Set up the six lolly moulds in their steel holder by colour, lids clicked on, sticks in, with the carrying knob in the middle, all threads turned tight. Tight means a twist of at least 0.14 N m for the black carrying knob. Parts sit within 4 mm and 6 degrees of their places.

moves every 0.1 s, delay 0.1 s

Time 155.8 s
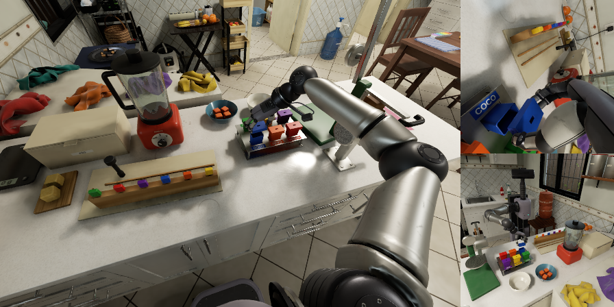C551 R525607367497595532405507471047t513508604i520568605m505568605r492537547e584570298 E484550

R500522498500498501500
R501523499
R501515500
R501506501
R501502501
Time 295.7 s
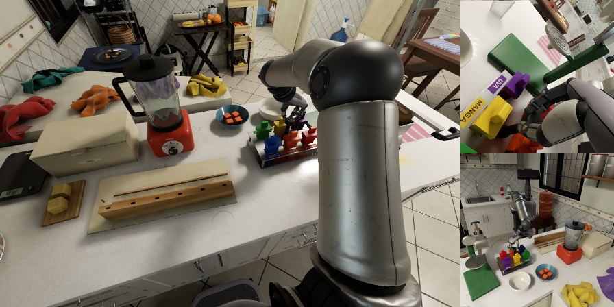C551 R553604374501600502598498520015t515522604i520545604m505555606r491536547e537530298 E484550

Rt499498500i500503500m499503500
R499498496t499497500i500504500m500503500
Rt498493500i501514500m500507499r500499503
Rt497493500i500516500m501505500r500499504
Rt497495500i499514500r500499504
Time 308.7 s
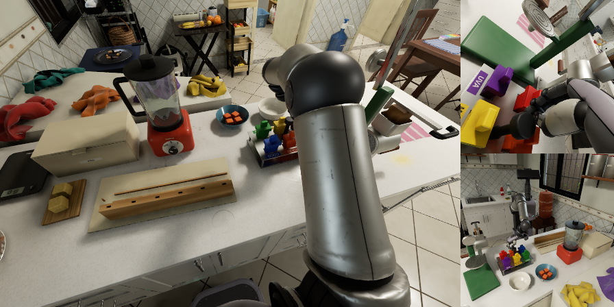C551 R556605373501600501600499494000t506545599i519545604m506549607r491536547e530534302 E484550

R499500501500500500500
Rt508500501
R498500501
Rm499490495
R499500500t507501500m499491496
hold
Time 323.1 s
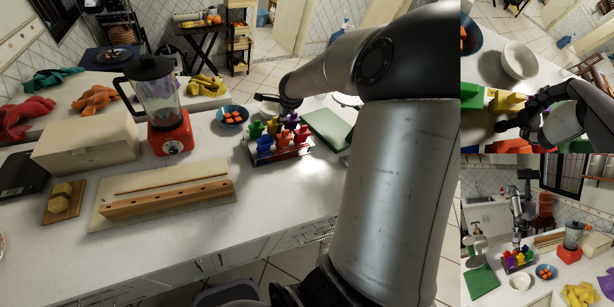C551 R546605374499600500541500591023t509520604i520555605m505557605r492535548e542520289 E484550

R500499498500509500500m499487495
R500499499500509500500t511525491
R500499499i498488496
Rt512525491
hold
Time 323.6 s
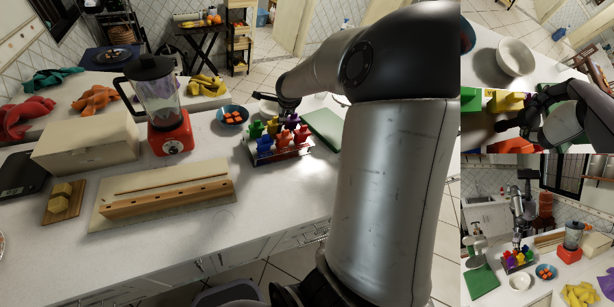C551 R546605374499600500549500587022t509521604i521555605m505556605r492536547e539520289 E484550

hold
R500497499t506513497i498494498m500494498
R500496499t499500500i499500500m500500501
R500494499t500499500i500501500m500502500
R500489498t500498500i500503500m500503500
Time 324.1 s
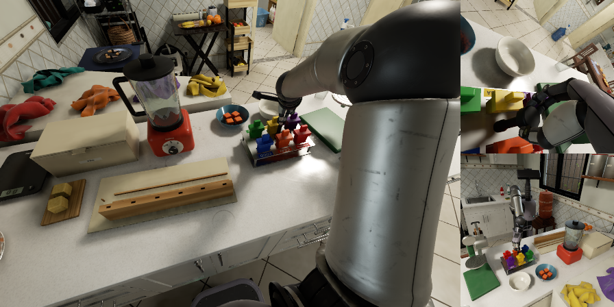C551 R546604373499600500549500587025t509519604i521556605m505557606r492536547e539520289 E484550

R500475494t500497500i500504500m500504500
R501461487t501493500i500508500m500508500r500499502
R504454477t502489500i500512500m500511500r500499504
R507458470t503491500i499510500r500499505
R506472475t502495500m501506500r500499505
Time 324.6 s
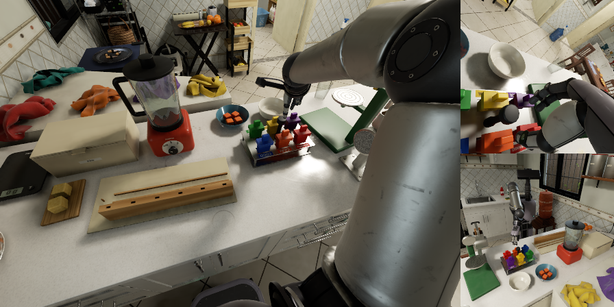C551 R548591368499600500549500587043t511511604i521566605m505567606r492535549e542515282 E484550

Rr500499504
Rr500499504
hold
hold
hold
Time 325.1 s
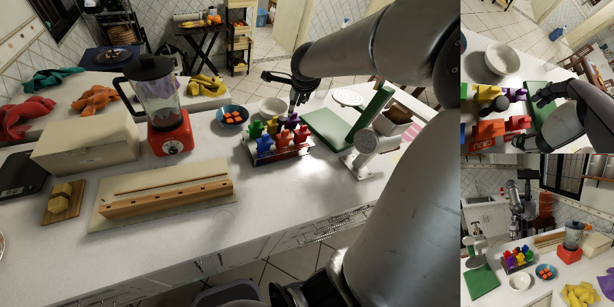C551 R549586364499600500549500587050t512508604i520570605m506570606r492534555e545511274 E484550

hold
hold
hold
hold
hold
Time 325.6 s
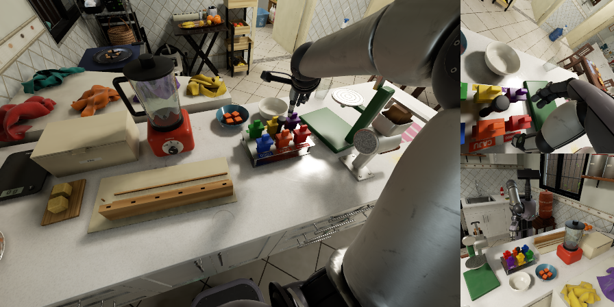C551 R549586364499600500549500587050t512508604i520570605m506570606r492534556e545511274 E484550

hold
hold
hold
R499499499
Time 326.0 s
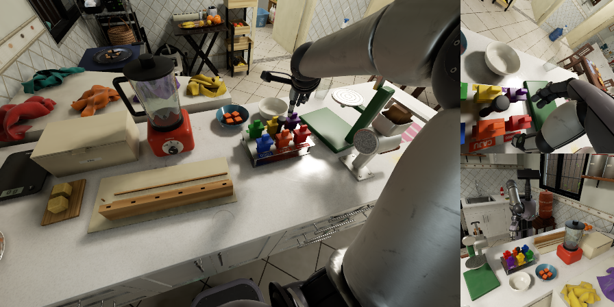C551 R549586364499600500549500587050t512508604i520570605m506570606r492534556e545511275 E484550

done
